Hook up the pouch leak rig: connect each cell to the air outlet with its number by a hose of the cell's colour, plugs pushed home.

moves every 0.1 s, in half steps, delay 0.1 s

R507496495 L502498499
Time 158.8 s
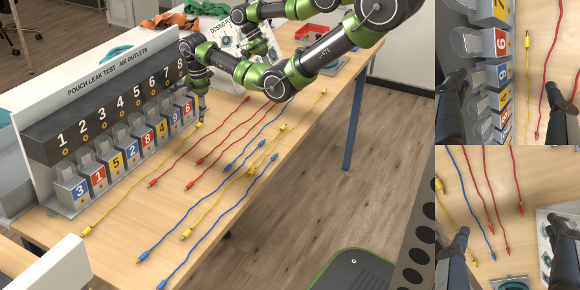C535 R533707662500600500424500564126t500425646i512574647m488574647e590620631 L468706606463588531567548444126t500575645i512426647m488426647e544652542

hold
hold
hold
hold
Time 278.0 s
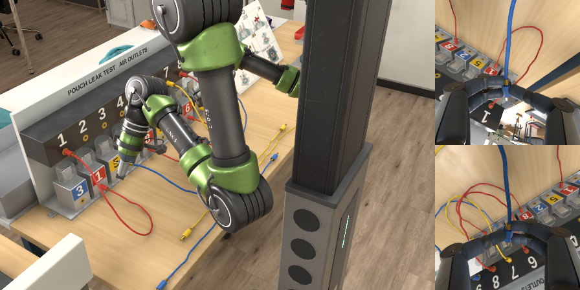C535 R483682564457589512424471441005t500490626i512512630m488512631e575651530 L436681489472589535477529407005t500510625i512488631m488488631e506651421

R374486459493450497500 L463484564498546494500
R377488460493450497500 L461486562501548497500
R382496464494452499500 L463488564504548500500
R399528472497460499500 L459496566504540500500
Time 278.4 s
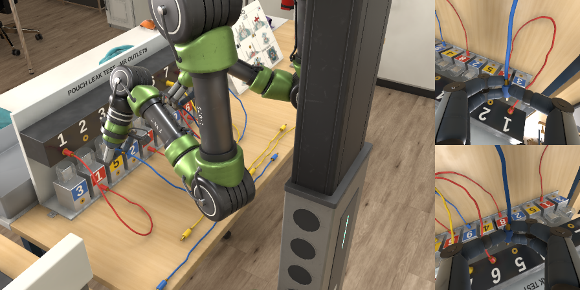C535 R463680558457590497442471424005t500490626i512512630m488512631e557655534 L430679500485591539456529415004t500510625i512488631m488488631e498654432

R418566486498470501500 L456506568503530501500
R441604497499482503500t500517488i500483489m500482488 L452516566503518501500
R459628507499490503500t500519486i500481488m500481487 L453522563
R469638508t500521483i500479486m500479485 L457528556
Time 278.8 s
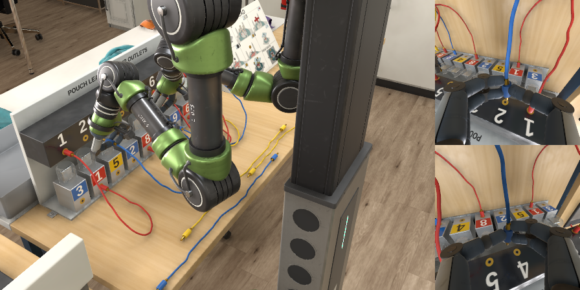C535 R450686554459591489456470415005t500490626i512512630m488512631e546655536 L424679509493590542442530424004t500510625i512488631m488488631e491655440

R473642505 L462530548
R469642496 L468534539
R466642491 L471534533
R467630485 L474532526
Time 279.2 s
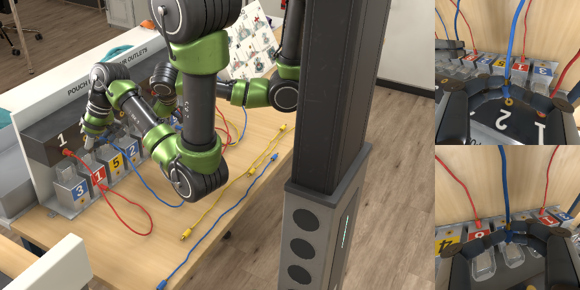C535 R443710555459590487459469414005t500490625i512512630m488512631e544655536 L416685518494590543440531426004t500510625i512488631m488488631e486655446

R470616486 L477526519
R476592489 L481518515
R482568490 L486512511
R490542495
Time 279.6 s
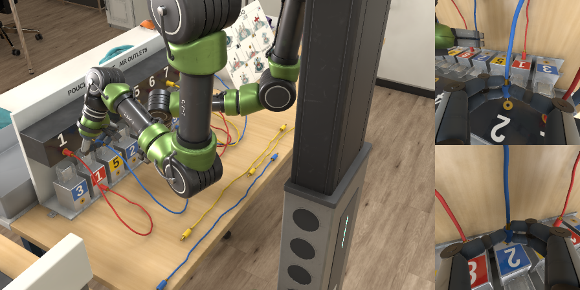C535 R438729553459590487459469414005t500490625i512511630m488512631e538655537 L412689522494590543440531426004t500510625i512488631m488488631e483655449

hold
Rt500518486i500482488m500481487
Rt500516489i500484490m500483489 L502498499
Rt500515491i500485491m500484490
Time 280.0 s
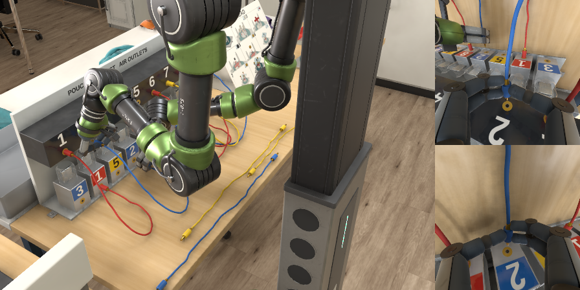C535 R436734553459590487459469414005t500490625i512511630m488512631e535654537 L411690523494590543440531426004t500510625i512488631m488488631e482655450

hold
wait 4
R497498502500502500500 L497498502497500499500
R490496506499502498500 L492498505
R481496512499504498500 L485496510496500498500
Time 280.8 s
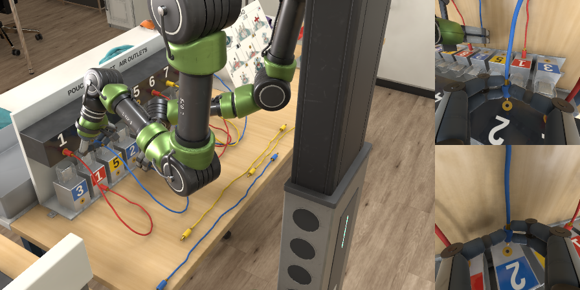C535 R436734553459590488459469414005t500490626i512512631m488512631e535654537 L411690523494590543440531426004t500510625i512488631m488488631e482655450

R476496515 L480496513497500495500
R476496515499502498500 L477498512
R476496515 L480498513
R480498513 L481498512
